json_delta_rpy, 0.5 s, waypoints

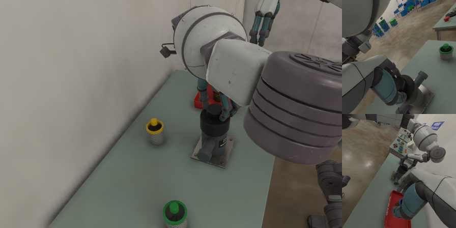R 515 -229 1045, 0 0 -100, 34 94 0, 50, tips 21 23 153, 30 93 155, 5 93 154. L 645 106 963, 0 1 -100, 84 -54 -1, 49, tips 22 -23 153, 30 -94 155, 6 -91 155. Camera 593 670 1448, 25 -71 -66, -96 -25 -9

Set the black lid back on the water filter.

{"right": {"position": {"x": 0.3, "y": 0.6, "z": 0.0}, "rotation": {"roll": 0.1, "pitch": -0.1, "yaw": 0.0}, "grip": 0.43, "thumb": {"thumb_x": 0.1, "thumb_y": 0.1, "thumb_z": 0.0}, "middle": {"middle_x": 0.0, "middle_y": 0.1, "middle_z": 0.0}}, "left": {"position": {"x": -1.8, "y": 1.4, "z": 1.9}, "rotation": {"roll": -0.1, "pitch": -0.3, "yaw": 41.8}, "grip": 0.52, "thumb": {"thumb_x": 0.1, "thumb_y": 5.3, "thumb_z": -0.3}, "index": {"index_x": -0.1, "index_y": -5.2, "index_z": -0.1}, "middle": {"middle_x": 0.1, "middle_y": -7.6, "middle_z": 0.0}}}
